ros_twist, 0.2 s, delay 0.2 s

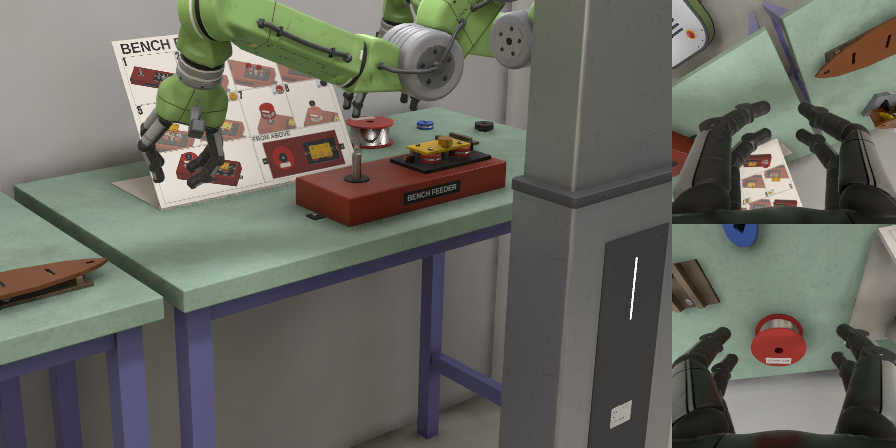R 589 -178 94, 27 -2 -96, 14 99 1, 118, tips 18 -67 146, 18 67 147, -18 67 146, -18 -67 147. L 244 480 157, 41 4 -91, 42 88 22, 30, tips 18 23 146, 18 -23 146, -18 -23 147, -18 23 147. Base. Camera -1003 1163 569, 75 -58 -33, -61 -79 0

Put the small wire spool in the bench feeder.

right_twist: {linear: {x: 0.069, y: -0.021, z: -0.010}, angular: {x: -0.04, y: -0.06, z: 0.14}}
right_gripper: {position: 0.118}
right_thumb: {thumb_x: 0.000, thumb_y: 0.000, thumb_z: 0.000}
right_index: {index_x: 0.000, index_y: 0.000, index_z: 0.000}
right_middle: {middle_x: 0.000, middle_y: 0.000, middle_z: 0.000}
right_ring: {ring_x: 0.000, ring_y: 0.000, ring_z: 0.000}
left_twist: {linear: {x: 0.000, y: 0.000, z: 0.000}, angular: {x: 0.00, y: 0.00, z: 0.00}}
left_gripper: {position: 0.030}
left_thumb: {thumb_x: 0.000, thumb_y: 0.000, thumb_z: 0.000}
left_index: {index_x: 0.000, index_y: 0.000, index_z: 0.000}
left_middle: {middle_x: 0.000, middle_y: 0.000, middle_z: 0.000}
left_ring: {ring_x: 0.000, ring_y: 0.000, ring_z: 0.000}
cmd_vel: {linear: {x: 0.000, y: 0.000}, angular: {z: 0.00}}
